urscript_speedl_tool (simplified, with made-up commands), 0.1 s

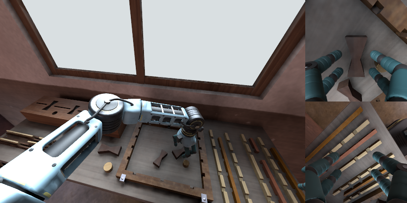R 505 429 120, 0 100 0, -78 0 -62, 57, tips 19 -37 131, 19 37 131, -19 37 131, -19 -37 131. L 149 545 301, -1 100 0, 42 0 -91, 49, tips 19 32 131, 19 -33 131, -19 -33 131, -19 33 131. Base. Head 12 39. Camera 590, 0 63 78, 100 0 0

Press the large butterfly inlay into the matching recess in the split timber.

right: speedl(in_tool([0.000, 0.000, 0.000, 0.00, 0.00, 0.00]), a=5)
right: rq_move(123)
right: set_thumb([0.000, 0.000, 0.000])
right: set_index([0.000, 0.000, 0.000])
right: set_middle([0.000, 0.000, 0.000])
right: set_ring([0.000, 0.000, 0.000])
left: speedl(in_tool([0.001, 0.003, 0.023, 0.00, 0.00, 0.00]), a=5)
left: rq_move(165)
left: set_thumb([0.000, -0.012, 0.000])
left: set_index([0.000, 0.011, 0.000])
left: set_middle([0.000, 0.011, 0.000])
left: set_ring([0.000, -0.011, 0.000])
set_base([0.000, 0.000, 0.00])
set_head([0.00, 0.00])
